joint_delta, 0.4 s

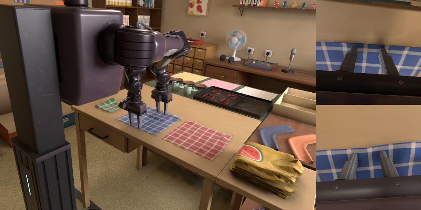R joints 87 -8 -126 52 -56 12 -25, 578 26 794, 13 0 -99, 2 -100 0, 41. L joints 97 6 -128 110 -54 -12 11, 357 21 796, 12 1 -99, -2 100 0, 41. Torso joints 728. Base. Camera -388 -655 1332, 74 55 -39, 61 -79 6

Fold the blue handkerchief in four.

R496501498500503498500495 L498499499497501500498496 B500500500
